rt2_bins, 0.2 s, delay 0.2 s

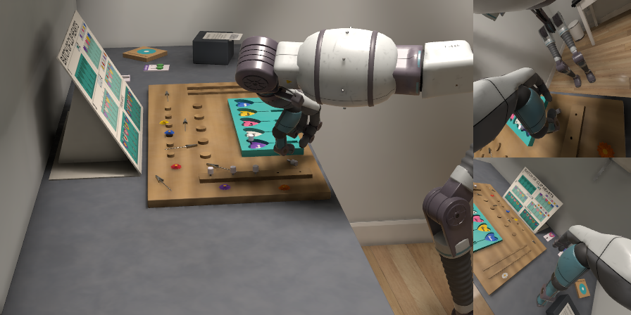R 537 -547 283, 0 0 -100, 100 0 0, 119, tips 21 -14 152, 30 130 154, 6 130 155. L 719 79 53, -1 -15 -99, 94 33 -6, 10, tips 24 -36 133, 26 -80 135, 9 -54 93. Camera 1542 1374 696, -43 -81 -40, -88 47 0

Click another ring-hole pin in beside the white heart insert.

0 128 128 128 128 128 128 0 128 128 128 128 128 128 128 128 128 128 128 128 128 128 158 233 128 128 128 128 128 128 128 128 128
